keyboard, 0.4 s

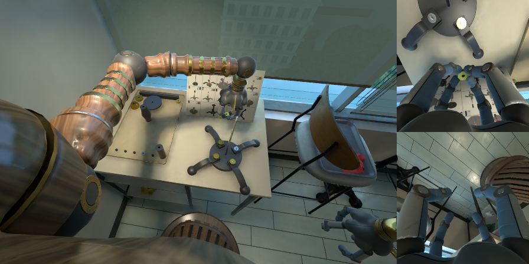R 556 769 29, 0 100 0, -95 0 31, 80, tips 0 -50 179, 50 0 179, 0 50 179, -50 0 179. L 146 685 556, -11 99 -1, -82 -10 -56, 21, tips 0 17 178, 16 0 178, 1 -24 178, -26 0 178. Base. Camera 1702, 0 84 55, 100 0 0

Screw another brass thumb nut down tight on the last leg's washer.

R> x1 L> d69 f3 s87 q24 j3 x15 index 1 -1 0 ring 0 -1 0
